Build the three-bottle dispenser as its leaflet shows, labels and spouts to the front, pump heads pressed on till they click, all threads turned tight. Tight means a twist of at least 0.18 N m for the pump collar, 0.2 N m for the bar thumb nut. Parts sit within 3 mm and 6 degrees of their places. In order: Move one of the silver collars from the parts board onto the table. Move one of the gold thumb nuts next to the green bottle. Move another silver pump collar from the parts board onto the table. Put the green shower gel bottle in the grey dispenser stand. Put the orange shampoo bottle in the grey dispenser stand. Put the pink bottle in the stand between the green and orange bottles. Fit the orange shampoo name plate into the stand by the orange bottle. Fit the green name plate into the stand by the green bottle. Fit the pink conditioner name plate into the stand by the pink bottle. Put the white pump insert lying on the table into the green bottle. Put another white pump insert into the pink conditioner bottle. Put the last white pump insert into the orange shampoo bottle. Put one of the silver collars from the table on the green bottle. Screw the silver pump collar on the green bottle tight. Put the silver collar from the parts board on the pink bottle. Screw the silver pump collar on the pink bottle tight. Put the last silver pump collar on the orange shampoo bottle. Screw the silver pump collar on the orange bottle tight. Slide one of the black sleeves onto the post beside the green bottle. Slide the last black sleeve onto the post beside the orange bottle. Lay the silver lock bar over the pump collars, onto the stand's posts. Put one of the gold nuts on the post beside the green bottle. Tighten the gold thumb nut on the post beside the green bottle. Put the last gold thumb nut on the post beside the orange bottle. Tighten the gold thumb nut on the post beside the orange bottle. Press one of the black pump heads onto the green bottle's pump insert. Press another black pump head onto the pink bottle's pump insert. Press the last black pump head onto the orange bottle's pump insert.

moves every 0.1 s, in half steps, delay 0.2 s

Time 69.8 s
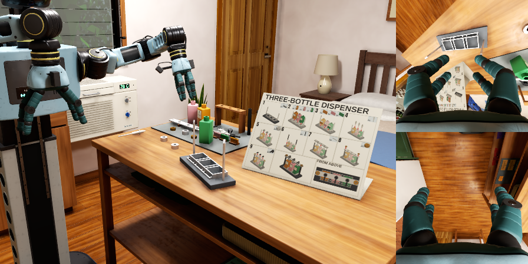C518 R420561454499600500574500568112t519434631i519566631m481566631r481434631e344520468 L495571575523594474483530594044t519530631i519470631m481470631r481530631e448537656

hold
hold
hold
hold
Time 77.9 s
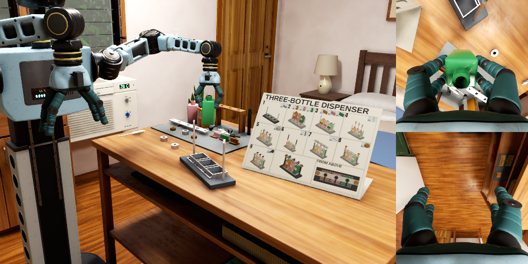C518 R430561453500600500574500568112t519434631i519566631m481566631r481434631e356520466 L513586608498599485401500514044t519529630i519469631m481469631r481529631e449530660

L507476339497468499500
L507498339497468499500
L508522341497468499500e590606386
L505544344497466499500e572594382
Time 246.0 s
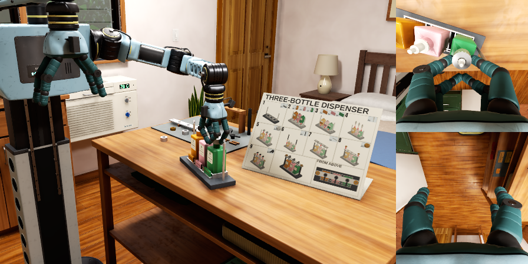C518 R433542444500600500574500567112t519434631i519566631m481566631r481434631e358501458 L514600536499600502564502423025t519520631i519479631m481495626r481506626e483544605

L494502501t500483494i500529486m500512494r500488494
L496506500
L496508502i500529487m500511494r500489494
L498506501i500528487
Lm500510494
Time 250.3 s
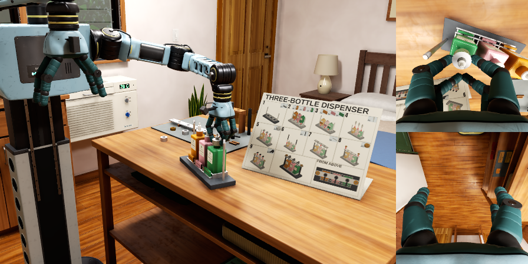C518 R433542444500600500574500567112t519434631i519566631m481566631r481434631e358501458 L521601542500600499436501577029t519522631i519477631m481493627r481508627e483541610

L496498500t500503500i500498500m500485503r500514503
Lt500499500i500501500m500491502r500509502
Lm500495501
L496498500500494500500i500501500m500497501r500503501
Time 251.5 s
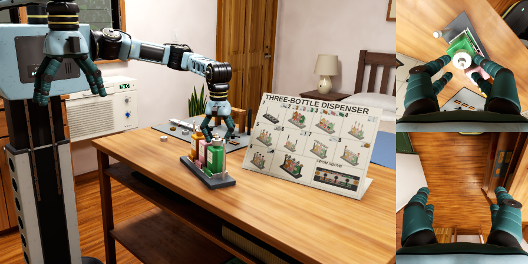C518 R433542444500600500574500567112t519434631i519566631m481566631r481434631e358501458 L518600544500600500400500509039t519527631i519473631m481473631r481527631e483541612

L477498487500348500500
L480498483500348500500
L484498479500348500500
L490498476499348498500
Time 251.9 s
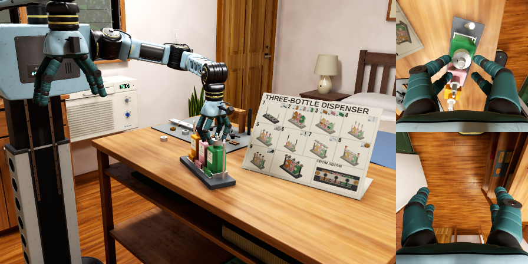C518 R433542444500600500574500567112t519434631i519566631m481566631r481434631e358501458 L514601543500600500426500432039t519527631i519473631m481473631r481527631e483541613

L494498476499348498500
L499500476499348498500
L505502479500348500500
L508504480500356500500
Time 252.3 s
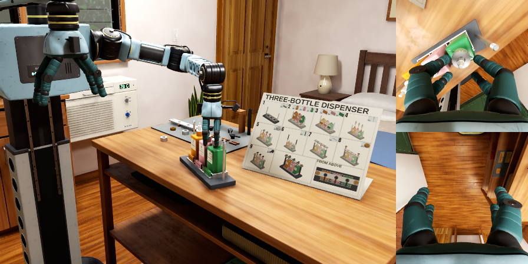C518 R433542444500600500574500567112t519434631i519566631m481566631r481434631e358501458 L513601539500600500501500400039t519527631i519473631m481473631r481527631e483543610

L507502487500394500500
L503502492
hold
hold
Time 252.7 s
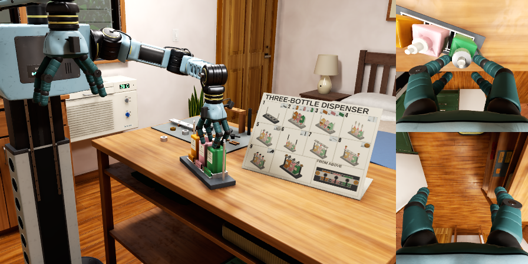C518 R433542444500600500574500567112t519434631i519566631m481566631r481434631e358501458 L514601536500600500571500429039t519527631i519473631m481473631r481527631e483545606

hold
hold
Lt500495500i500506500m500506500r500494500
L496498502499502498500t500489500i500512500m500512500r500488500
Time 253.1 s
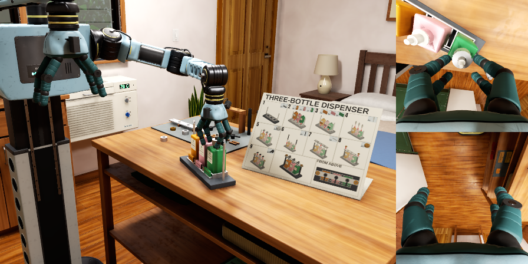C518 R433542444500600500574500567112t519434631i519566631m481566631r481434631e358501458 L515601536500600500578500437039t519527631i519473631m481473631r481527631e483545606

L496498502499506498500t500489500i500512500
L495498503500516500500t500494498i500511497m500510497r500489497
L491498509500554500500t499484493i500528487m500523488r500477488
L487498514500594500500t499474486i500542474m500534477r500466477
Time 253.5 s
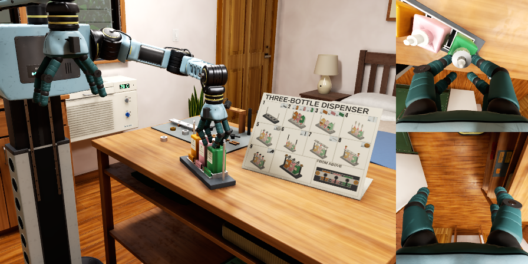C518 R433542444500600500574500567112t519434631i519566631m481566631r481434631e358501458 L514601536500600500577500436027t519521632i519478632m481483631r481517631e483545606

L488498520500626500500t500472485i500542472m500530478r500470478
L489498522500642500500t500469484i500544471m500527481r500473481
L495498525500648500500t500476488i500535476r500473481
L502498526500648500500t500485494i500523485m500526484r500474483
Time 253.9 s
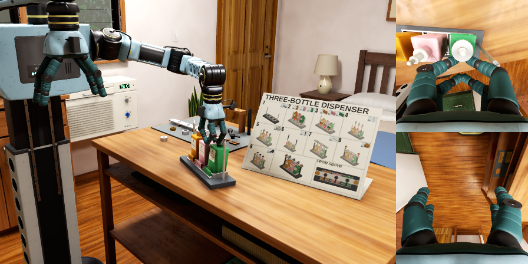C518 R433542444500600500574500567112t519434631i519566631m481566631r481434631e358501458 L513601538500600500537500407000t518507624i519497624m481495625r481505625e483544608

L508500525500650500500t500487495i500521487m500524485r500476485
L514500522500650500500t500507504i500494504m500496503r500504503
L514502518500628500500t500508505i500489506m500490505r500510505
L510502511500584500500
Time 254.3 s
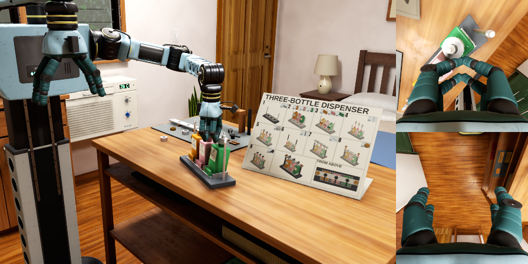C518 R432542444500600500574500567112t519434631i519566631m481566631r481434631e358501458 L513601542500600500457500410000t518507626i519497625m481495626r481505626e482543612

L507504505i500487506
Li500485506
Li500483506
Li500482506
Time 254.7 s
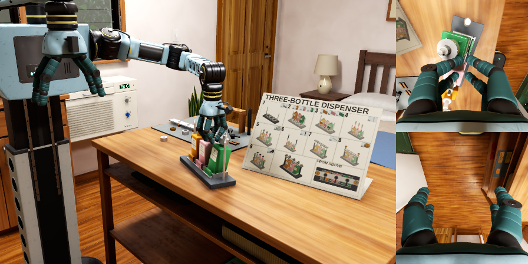C518 R432542444500600500574500567112t519434631i519566631m481566631r481434631e358501458 L514600543501600499421500438003t518514631i519495627m481486631r481514631e482542613

Li500484505
Li500486504
hold
L497498499500500500500
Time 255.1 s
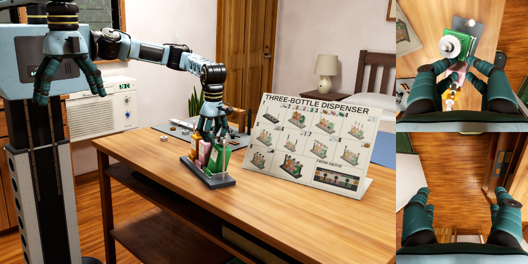C518 R433542444500600500574500567112t519434631i519566631m481566631r481434631e358501458 L514601543500600500420500439015t518514631i519483632m481486631r481515631e482542613

Li500498500
Li500501499
Li500504499
Li500506499
Lt500503500i500505498m500497500r500503500
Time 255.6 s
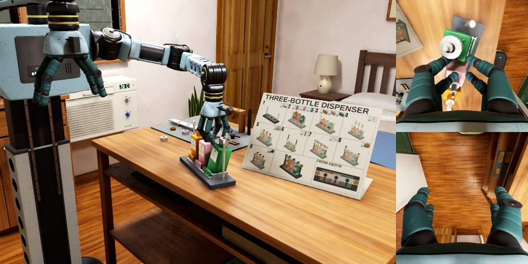C518 R433542444500600500574500567112t519434631i519566631m481566631r481434631e358501458 L514601543500600500420500439023t518514631i519475633m481486631r481515631e482542613

Lt500515500i500492497m500485500r500515500
Lt500516500i500489497m500484500r500516500
Li500488498
Li500495499
Li500500501
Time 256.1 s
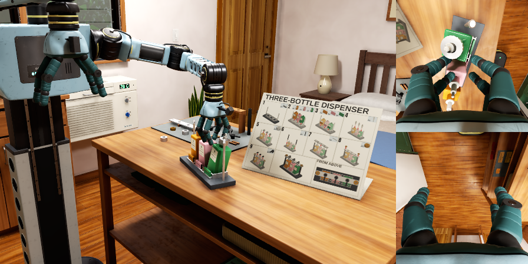C518 R433542444500600500574500567112t519434631i519566631m481566631r481434631e358501458 L514601543500600500421500439038t518526631i519472631m481475631r481525631e482542613

Li500502501
hold
Li500502500
Li500501500
hold
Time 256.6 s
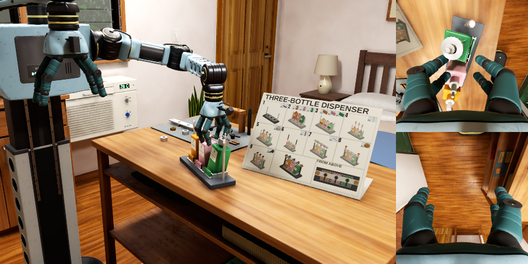C518 R433542444500600500574500567112t519434631i519566631m481566631r481434631e358501458 L514601543500600500420500439046t518531631i519468631m481469631r481531631e482542613

hold
Lt500504500i500496500m500496500r500504500
hold
hold
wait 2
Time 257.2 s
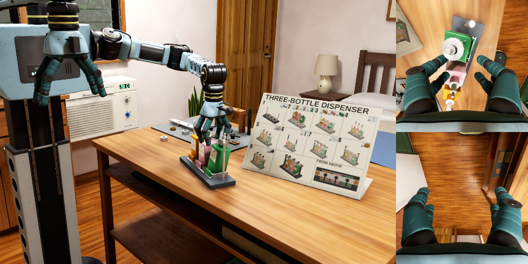C518 R433542444500600500574500567112t519434631i519566631m481566631r481434631e358501458 L514601543500600500421500439052t518534631i519466631m481466631r481534631e482542613

hold
L506496499503500505500t500499500i500501500m500501500r500499500
L513494495505500513500t500491499i500514498m500514498r500486498
L523492493507500523500t500495500i500505500m500504500r500496500
L527490491509500527500t500489498i500517496m500517496r500483496
L526490489509500527500t500501501i500497501m500497501r500503501
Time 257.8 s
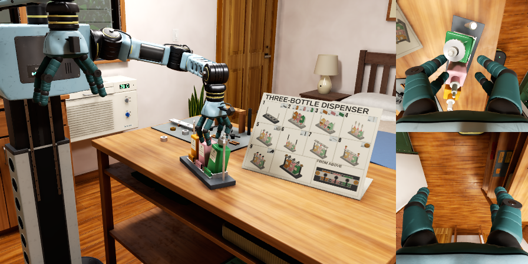C518 R433542444500600500574500567112t519434631i519566631m481566631r481434631e358501458 L515601543497600501421498439049t518533631i519468631m481468631r481532631e483542612

L520490490507500521500i500496501m500496501r500504501
L511492494505500513500
Lt500502500
hold
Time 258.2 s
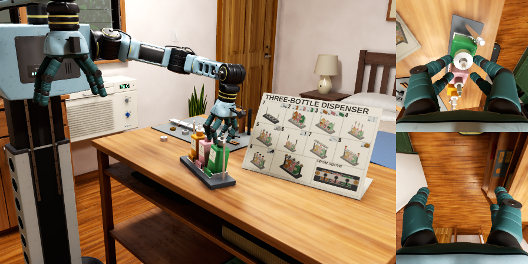C518 R433542444500600500574500567112t519434631i519566631m481566631r481434631e358501458 L520600542483598505422489439038t518528631i519474631m481474631r481526631e484543601

hold
hold
hold
L489500501499500494500
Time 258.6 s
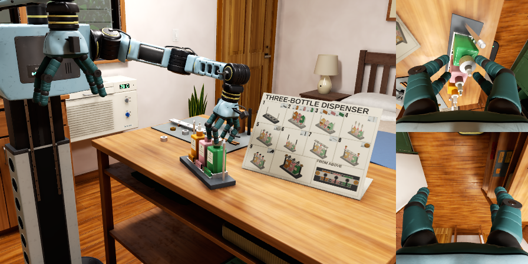C518 R433542444500600500574500567112t519434631i519566631m481566631r481434631e358501458 L520599541480598506422488439044t518530631i519470631m481470631r481530631e484543599

L481502503495500487500
L471504506493500479500
L468506508492500475500
L469508509491500473500
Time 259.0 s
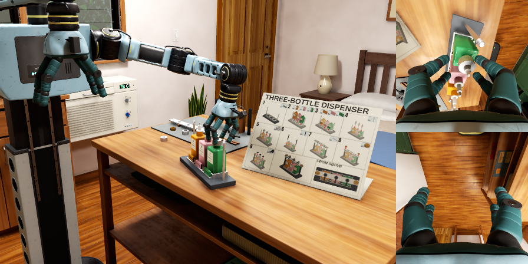C518 R433542444500600500574500567112t519434631i519566631m481566631r481434631e358501458 L519600541484599505421491439044t518530631i519470631m481470631r481530631e484543601

L473508509493500477500
L481504507494500485500
hold
hold
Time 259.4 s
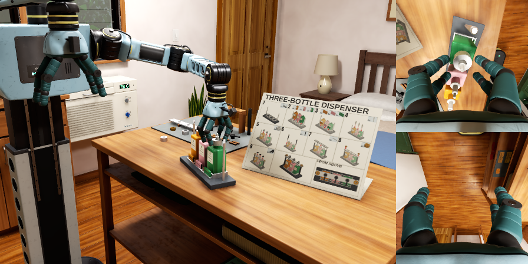C518 R433542444500600500574500567112t519434631i519566631m481566631r481434631e358501458 L515601543498600501421499439044t518530631i519470631m481470631r481530631e483542610

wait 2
Li500501500m500501500r500499500
Lt500495499i500509498m500508498r500491498
Lt500497500i500502500m500502500r500497500
Lt500493499i500510498m500510498r500490498
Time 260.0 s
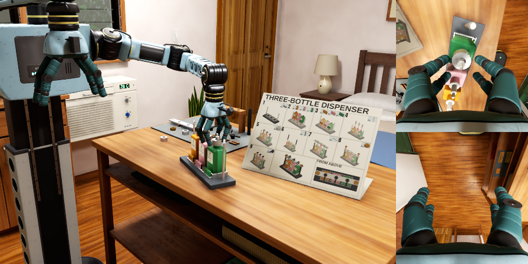C518 R433542444500600500574500567112t519434631i519566631m481566631r481434631e358501458 L515601543500600500421500439043t518530631i519471631m481471631r481530631e482542613

L496498500499494498500t500500501i500498501m500498501r500502501
L491496496499460498500
L486494491499422498500m500496501
L485494488500390500500t500501500
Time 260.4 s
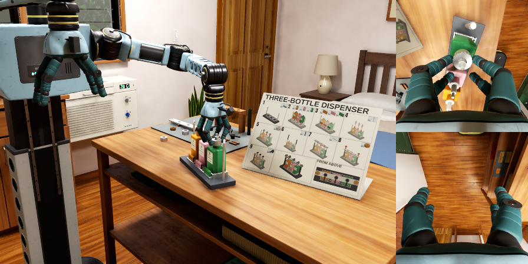C518 R433542444500600500574500567112t519434631i519566631m481566631r481434631e358501458 L515601543500600500422500438033t518525631i519476631m481476631r481524631e482542613

L487494484500376500500i500499500r500501500
L490496480500370500500
L493498479500370500500
L498500479500368500500
